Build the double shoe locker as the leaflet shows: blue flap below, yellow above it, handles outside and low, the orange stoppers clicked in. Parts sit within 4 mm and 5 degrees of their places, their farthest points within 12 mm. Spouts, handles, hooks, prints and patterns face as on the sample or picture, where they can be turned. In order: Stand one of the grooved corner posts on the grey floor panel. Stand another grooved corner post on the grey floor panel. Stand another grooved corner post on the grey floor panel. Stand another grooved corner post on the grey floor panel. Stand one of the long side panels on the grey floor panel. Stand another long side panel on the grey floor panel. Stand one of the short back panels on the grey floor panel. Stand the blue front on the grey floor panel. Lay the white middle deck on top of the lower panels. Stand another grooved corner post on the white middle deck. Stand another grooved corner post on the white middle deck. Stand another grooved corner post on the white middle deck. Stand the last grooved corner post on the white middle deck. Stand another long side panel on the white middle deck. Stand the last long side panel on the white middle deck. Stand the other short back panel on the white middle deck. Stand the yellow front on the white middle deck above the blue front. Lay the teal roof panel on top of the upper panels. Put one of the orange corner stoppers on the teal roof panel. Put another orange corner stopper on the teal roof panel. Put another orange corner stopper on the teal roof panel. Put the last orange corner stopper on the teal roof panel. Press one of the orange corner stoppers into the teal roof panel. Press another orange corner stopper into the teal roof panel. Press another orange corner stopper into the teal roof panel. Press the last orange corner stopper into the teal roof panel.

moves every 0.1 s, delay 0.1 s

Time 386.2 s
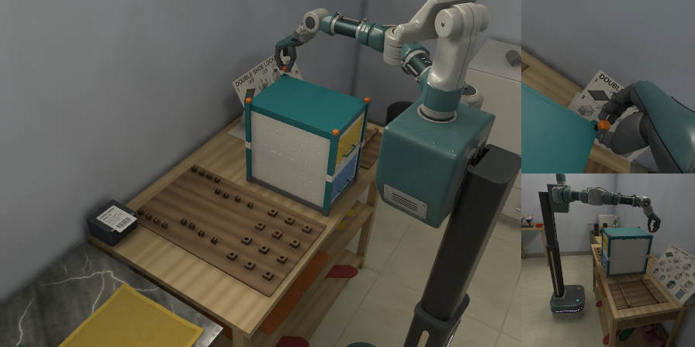C540 R523710653499600500417499556012t515533624i524559625m506561626r490543557l478541552e605657583

R500509498
R500509498
R500508498
R501507498
R501504497
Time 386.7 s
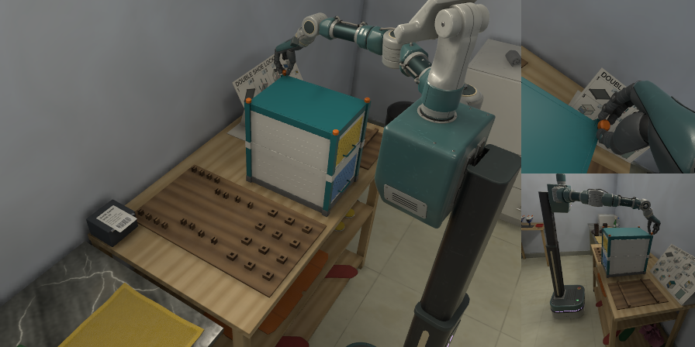C540 R522715654500600502417499556012t515533624i524559625m506561626r490543557l478541552e604659583

hold
hold
hold
Rt501503499i500498499m500499499
Rt500501500i500500501m500499500
Rt500499500i500501500m500501500
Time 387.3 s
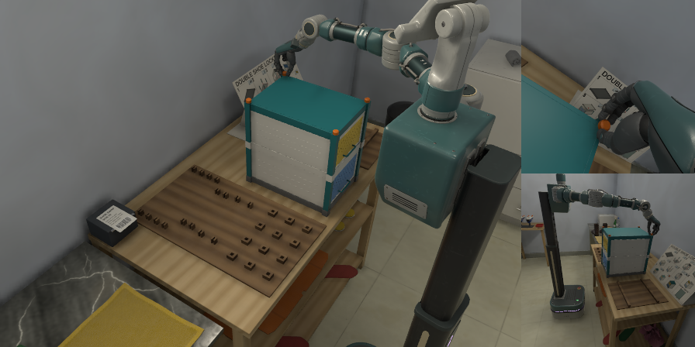C540 R523716654500600502417499556012t515533624i524559625m506561626r490543557l478541552e604659583

Rt500498500i500502500m500502500
Rt500497500i500502499m500503500
Rt500496500i500503500m500503500
Rt500490500i500508500m500506500r500500502l500500502
Rt500489500r500497504
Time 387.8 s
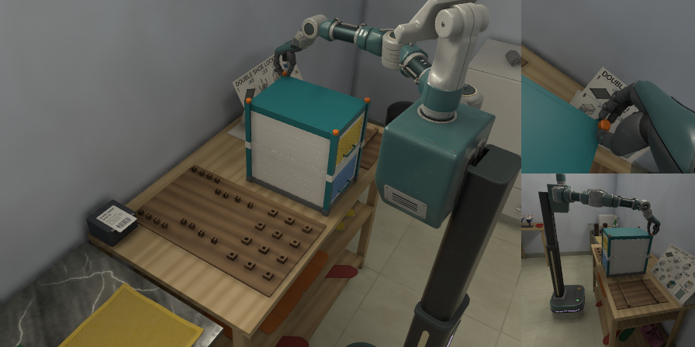C540 R523716654500600502417499556017t515531624i524562625m506564626r490543557l478541552e604659583

Rt501490501r500497504l500499505
Rt501492501r500499502
R501495498m501501500r500500502l500500503
R502487499499500500500r500500502
R502481499499500500500t500501500l501500501
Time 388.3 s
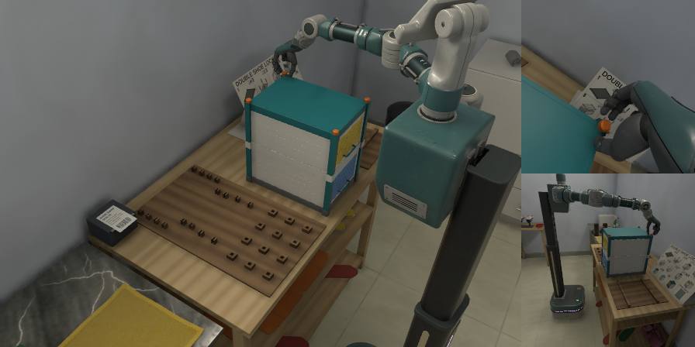C540 R523715654500600502417499556034t515520624i524569625m506569626r490540562l478540557e604659583

R501481498499500500500t500505500r500500502
R501486497r500500502
Rr500500502l500499501
Rr500500502
hold
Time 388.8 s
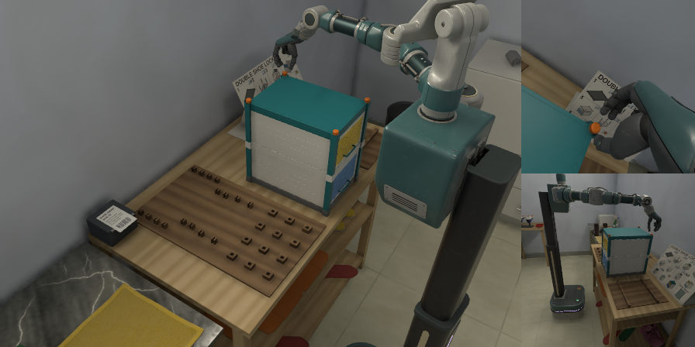C540 R523708654500600500417500556031t516524625i524569625m507570626r490540565l479540559e603657583

hold
R501499497t504502500i500505500
Rt527514498i501523500m500512503r500499505l501500501
Rt547534485i502546493m500542502r498509535l500499513
Rt547553469i502564476m499561492r493551554l492521540
Rt522561457i501550473m498567475r492596531l481564538
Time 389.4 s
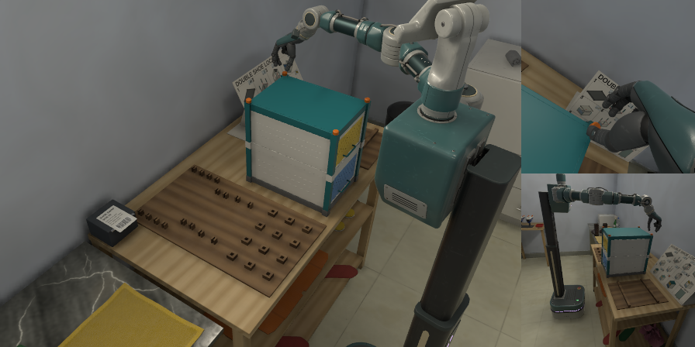C540 R523709654500600500417500556037t541536623i525591626m507584629r490538576l479538562e603657583

Rt496550462i500526481r494596497l479579515
Rt486531476l486561490
Rt492511491i499498502m499504496r501516489l496525486
Rt496495504i494479517m499478515r501495504l500505496
Rt494479513i490446527m499431519r502451521l503481511
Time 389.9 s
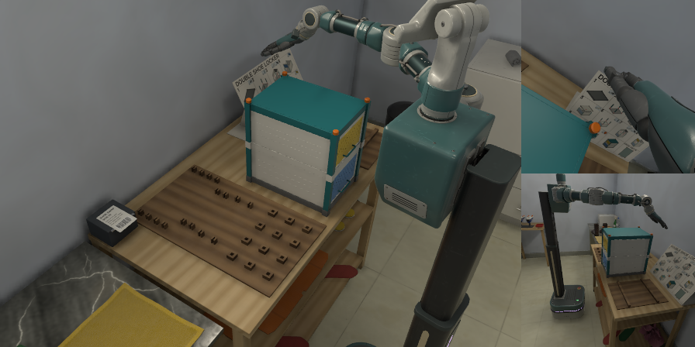C540 R523709654500600500417500556028t559603574i526640601m505651605r482643600l459617591e603657583

Rt484465513i492420521m501401487r505411500l512439508
Rt472456503i497430508m502419458r507411462l517424479
Rt470461494i500460498m503460455r506446450l514443461
Rt479474494l509479464
Rm500498493
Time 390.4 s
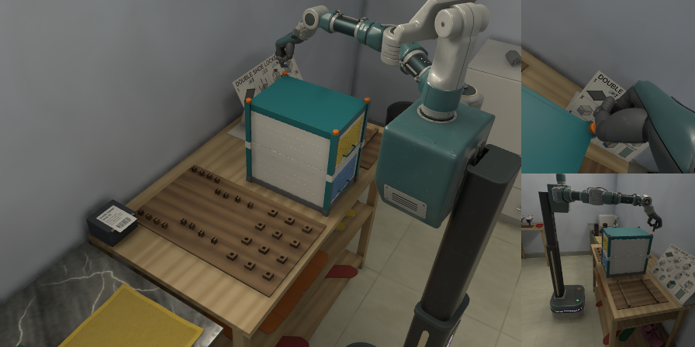C540 R523709654500600500417500556000t533557585i517554626m506545584r490541580l474541578e603657583

Rt497497499i500498500m500500495r500500494l502500494
R500503497t498498498i501496499l500500496
R501510497
R501514497
R502514497
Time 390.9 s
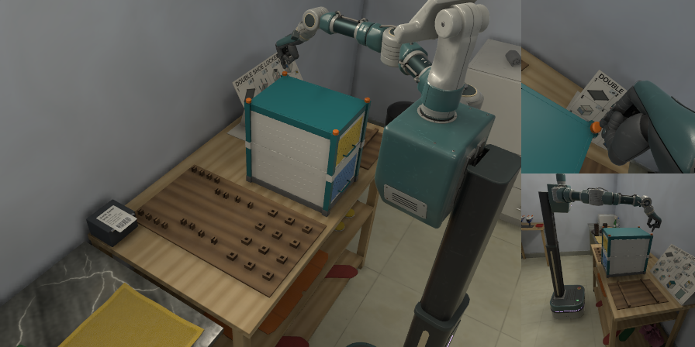C540 R523710654500600500417500556000t522545581i517549625m506544575r490540567l478538560e603658583

R501513497
R502515496500499499500
R503516497
R502516497i499502501
R502516497499500498500i499503501
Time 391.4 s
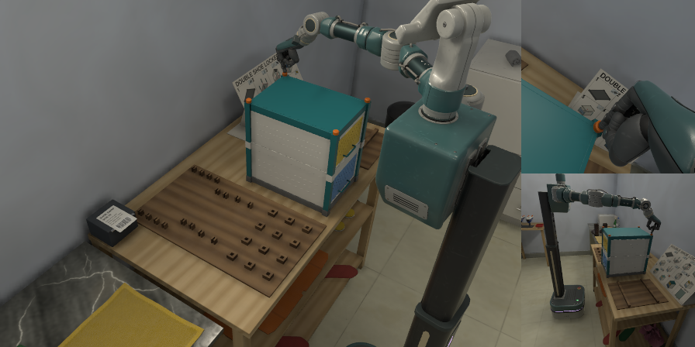C540 R523713654498600501417498555000t521544580i518546624m506544575r490540567l478538560e602660583

hold
Ri499503501
R502511496i499505502
R502504496e498497501
R501495497i499506502
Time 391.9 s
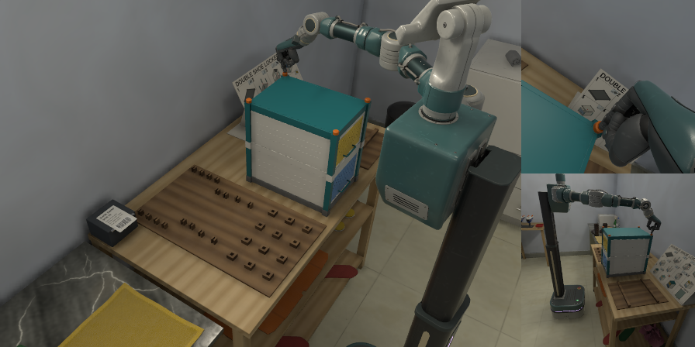C540 R523713654498600501417498556000t521544580i518545624m506544575r490540567l478538560e602660583

R501487497
R495482489500498500500i499505501
R487483475501494500500i500499500
R479489463501490500500i500498499
R474494458500487500500
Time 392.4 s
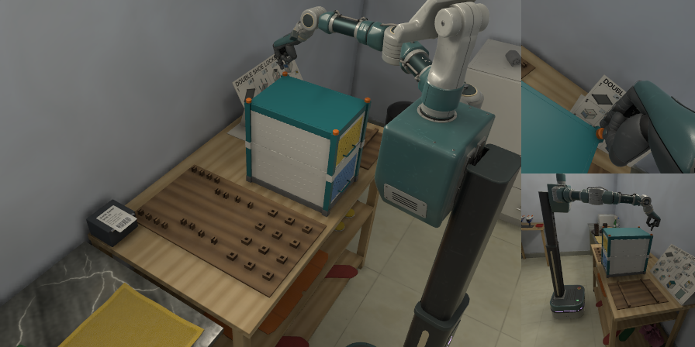C540 R519708649500600501414499551000t521544580i517549625m506544575r490540567l478538560e604656583

R471497456500486500500e493498499
R470499455500486499500i500499500e491496497
R471498455500487499500i500497499
R472498455499487500500i500499500
R472497456500487500500
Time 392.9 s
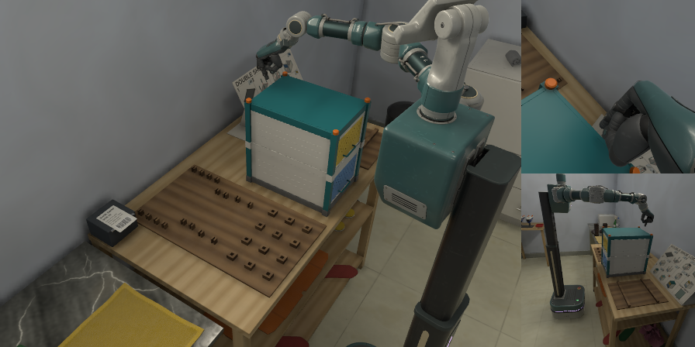C540 R505707627501600501404500529000t521544580i517547624m506544575r490540567l478538560e602654583

R473498458500487500500
R475498462500488500500e482501495
R479499467500490500500e485500495
R485501475500493500500e488502496
R492505485500496501500e493505498
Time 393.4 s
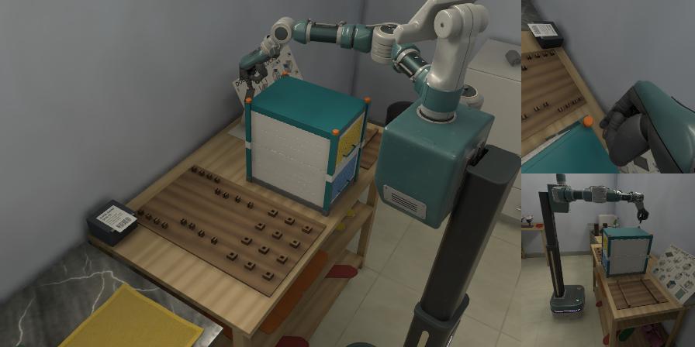C540 R492706609501600501400500509000t521544580i517548624m506544575r490540567l478538560e595654581

R497506493
R500504497500499500500
hold
hold
hold
R501506499499501500500
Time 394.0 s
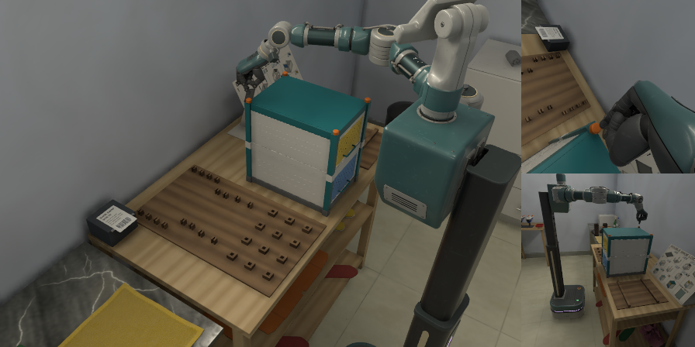C540 R491708606500600501400500506000t521544580i517548624m506544575r490540567l478538560e594655580

R501514500499501501500
R502518500
R502516499
R502513498
R503517498i500502501
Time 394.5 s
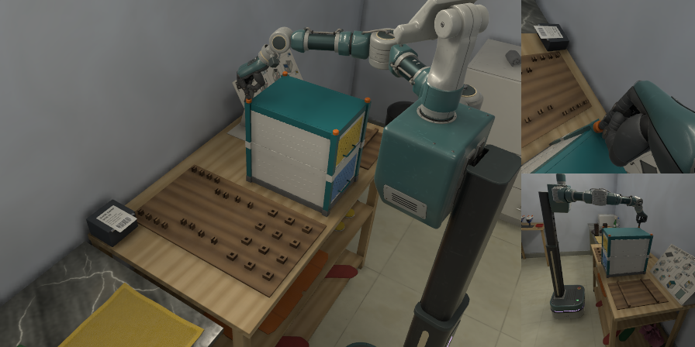C540 R491713607498600500400498507000t521544580i517546624m506544575r490540567l478538560e594658581

R503517499
Ri499504501
Ri499503501
hold
R503515498i499507502
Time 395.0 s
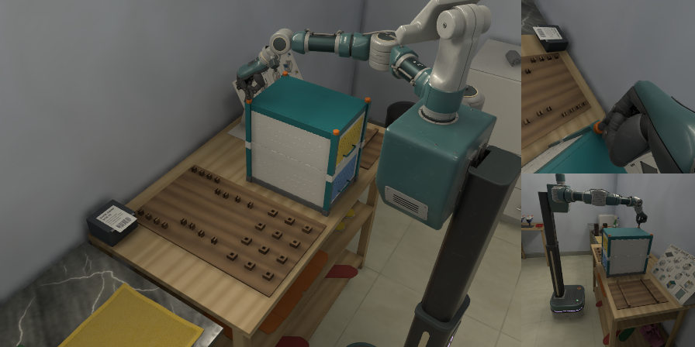C540 R490713607497600500400497507000t521544580i518544623m506544575r490540567l478538560e594659580

R503508498i499505502
R502499498
R501490498i499505502
R503482496i499506502e503489501
R514479488500497500500i500502501e518486504
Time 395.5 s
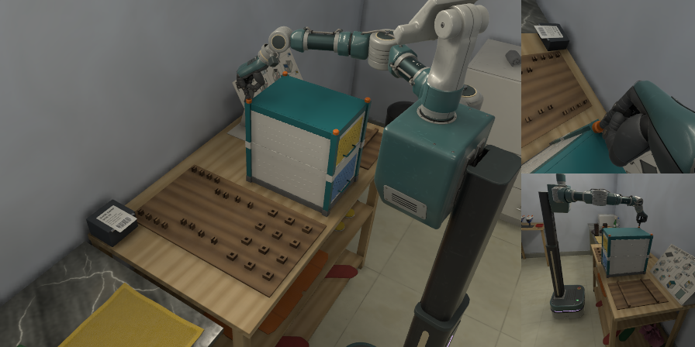C540 R491712607499600499400499507000t521544580i517549625m506544575r490540567l478538560e593658580

R527482479500495500500i500499500
R538491472500492500500
R542496470500491500500i500498499
R544502468500490499500
R543502467500490499500e542502503
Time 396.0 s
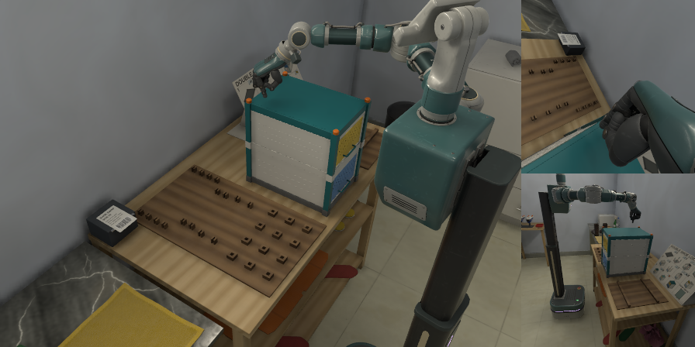C540 R507706596499600500400499496000t521544580i517546624m506544575r490540567l478538560e610654584

R543502467500490500500i500502501e544499500
R543502467499490500500i500502501
R544503467499490499500
R544501467500490499500
R544501467500490500500
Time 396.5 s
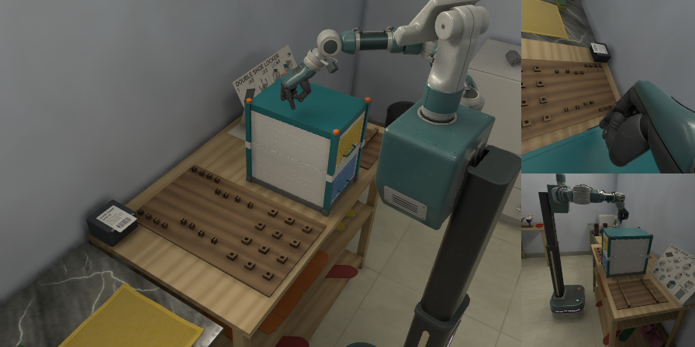C540 R529707580499600500402499478000t521544580i518548624m506544575r490540567l478538560e633654584

R543501468499490500500
R542502469499490499500e539501488
R540502470500490499500
R535501473500492499500
R529501478500493499500
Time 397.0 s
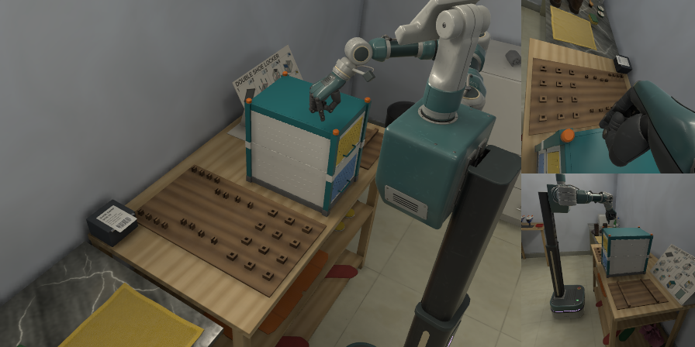C540 R551708565499600501408499462000t521544580i518548625m506544575r490540567l478538560e653656578

R521501484499495500500
R513501488499497500500
R506500493
hold
hold
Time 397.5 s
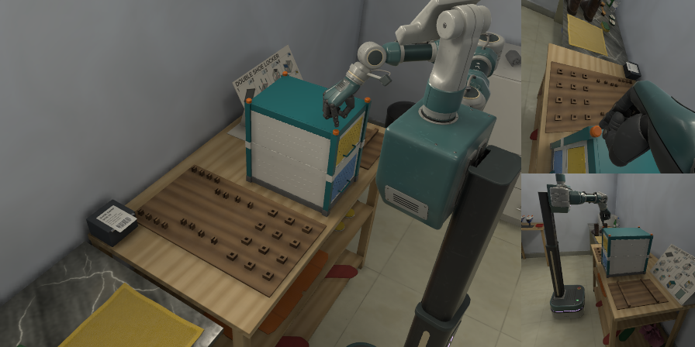C540 R559708560499600500410499457000t521544580i518548625m506544575r490540567l478538560e661657574

hold
hold
R501500499
hold
R500500499
hold
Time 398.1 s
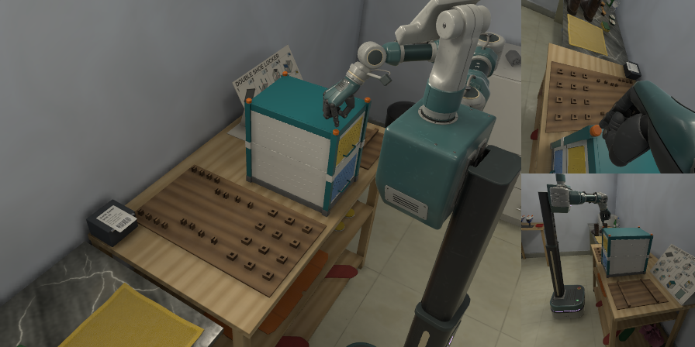C540 R559708560499600500410499457000t521544580i518548625m506544575r490540567l478538560e662657574

hold
hold
R501507500501499500500
R503514503
R503516503501499500500
R502514500
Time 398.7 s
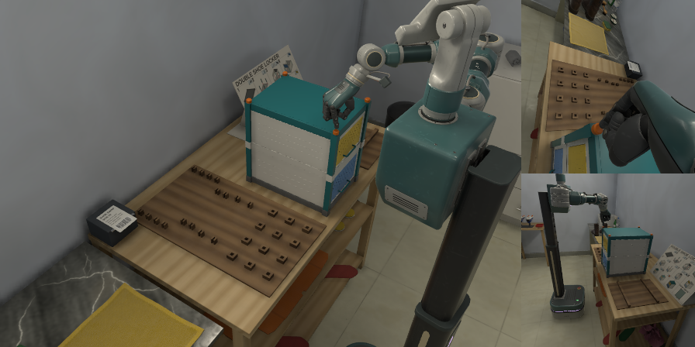C540 R559711561499600500410500456000t521544580i518548625m506544575r490540567l478538560e662658574

R501514498
R502517499i499502501
R503516500
Ri499505502
Ri498508503
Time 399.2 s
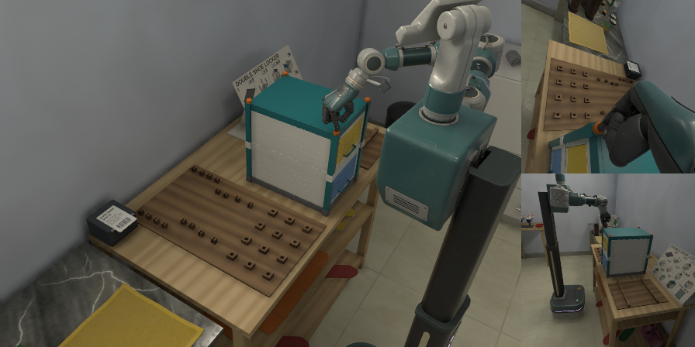C540 R559713561498600501410498456000t521544580i518542623m506544575r490540567l478538560e662658574

R504516500
R504515500i499506502
R503508500i499507502
R502500499
R501490499i498507502
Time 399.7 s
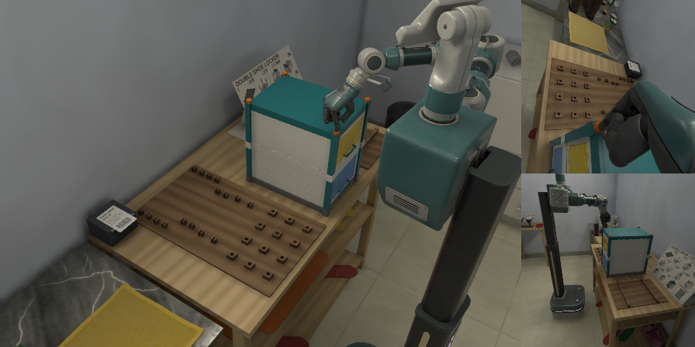C540 R559713561499600501410499456000t521543580i518545624m506544575r490540567l478538560e662658574

R502481501i498507502
R511481514i499504501
R523489530i500501501
R531496542i500499500
R533499546
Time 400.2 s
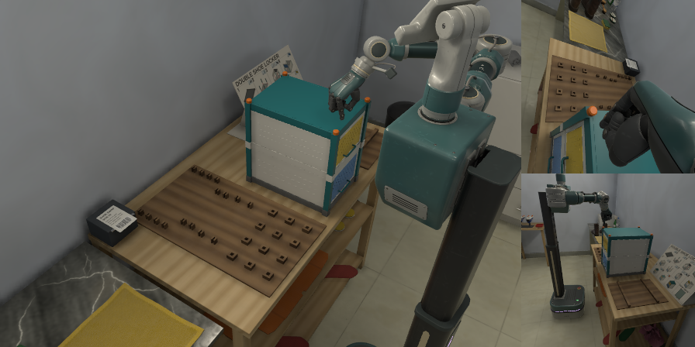C540 R566707570499600501410500456000t521544580i517548625m506544575r490540567l478538560e666658571

R532499547
R532498546500500500500
R532498545
R531498544
R528499539
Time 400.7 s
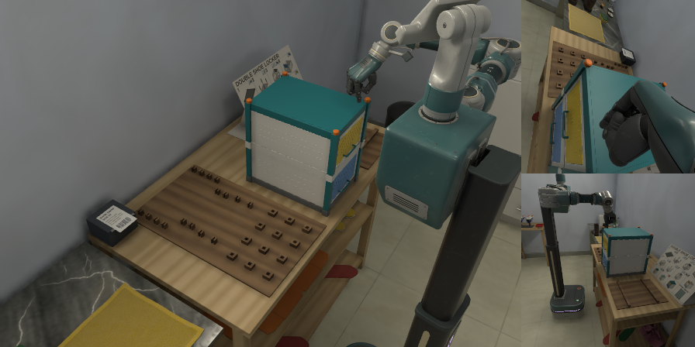C540 R582706595499600500410499456000t521544580i517548625m506544575r490540567l478538560e673658566

R523500532
R515503520
R508506510
R503505502
hold
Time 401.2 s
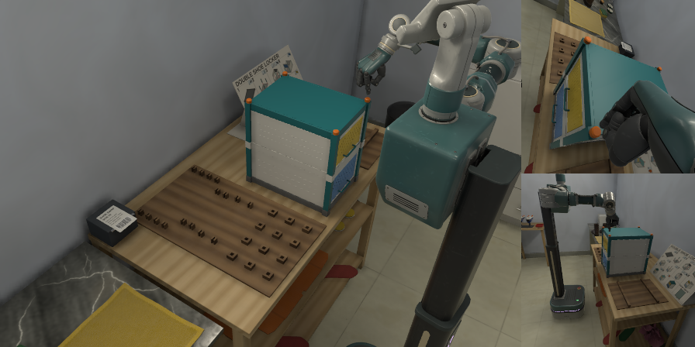C540 R591708608499600501410499456000t521544580i517548625m506544575r490540567l478538560e673658567

hold
R501506501
R502513504
R502516503
R502514500
R502513499
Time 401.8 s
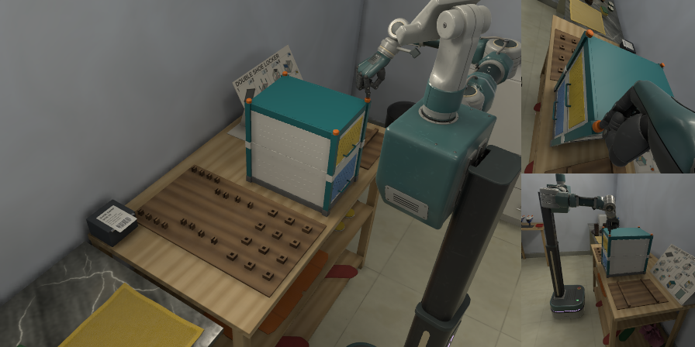C540 R591713609499600501410499456000t521544580i517547624m506544575r490540567l478538560e672659567

R503517499
hold
R505516501i499505502
Ri499506502
Ri499507502
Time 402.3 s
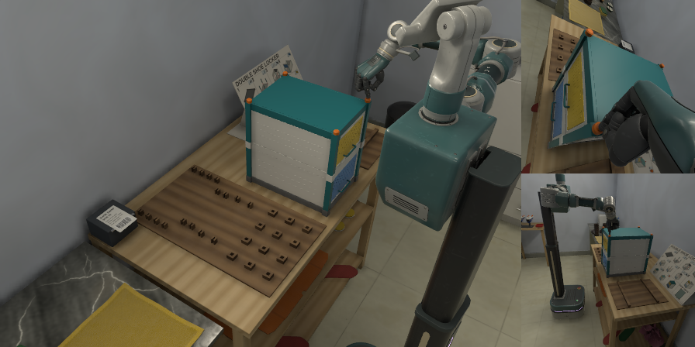C540 R590713609498600501410498456000t521544580i518543623m506544575r490540567l478538560e671659568

R504514500
R503508499
R502500499i499505502
R501491499i499505502
R501481498i499507502
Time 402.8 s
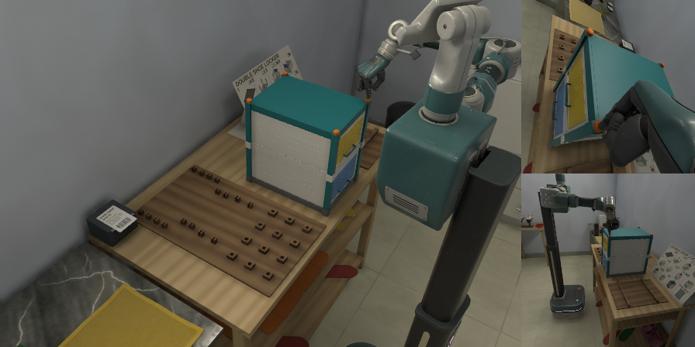C540 R592713609499600501410499456000t521544580i517547624m506544575r490540567l478538560e672659567

R504466498i500503501
R510458501i500499500
R521460508i500498499
R530468515
R532475517
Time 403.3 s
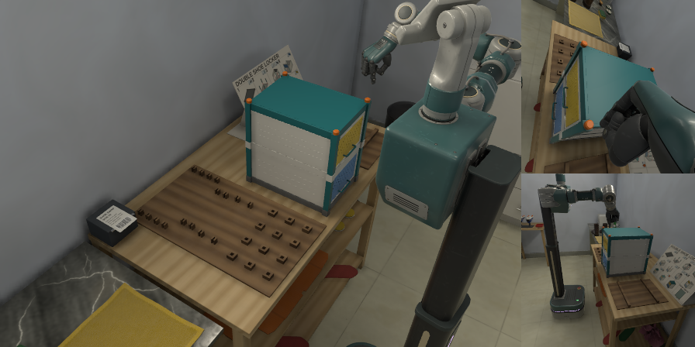C540 R596698612499600501410500456000t521544580i517549625m506544575r490540567l478538560e673658566

R528480514
R519486508
R512490504
R506495501
hold
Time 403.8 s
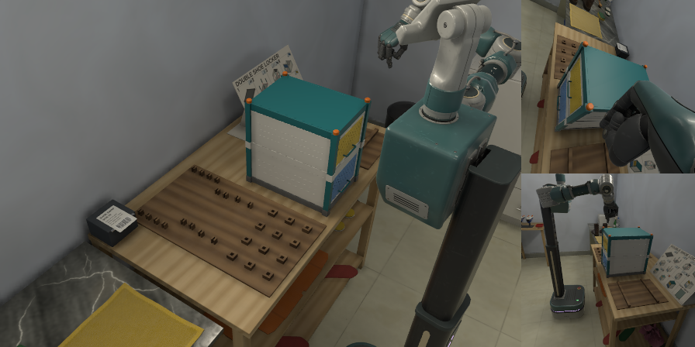C540 R608689619499600501410499456000t521544580i517548624m506544575r490540567l478538560e674657566

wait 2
Rt500500502i500503501
Rt499498518i499517504m499501511r500499504l500500501
Rt497481538i500537504m499509531r499501524l501498514
Rt495458541i502548500m498538547r498527550l499511539
Rt495448525i504540496m499559538r497555551l494543547
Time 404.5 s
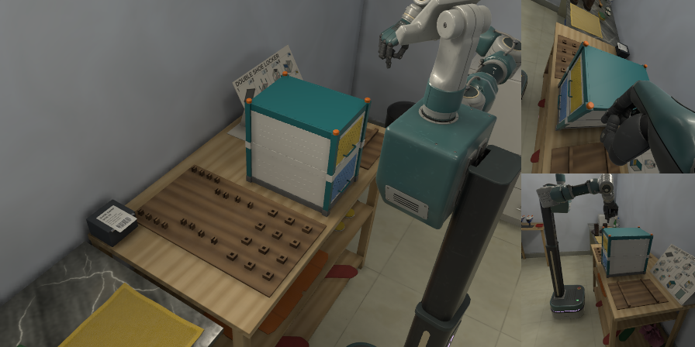C540 R609688619499600501410500456000t520542598i516565628m505544587r490538573l478537563e674657566

Ri504524495m499553519r498564530l493563529
Rl495555505
Rt500492498m500510499r500519498l500524495
Rm500503500r500507498l501510495
Rt500498500l500505497
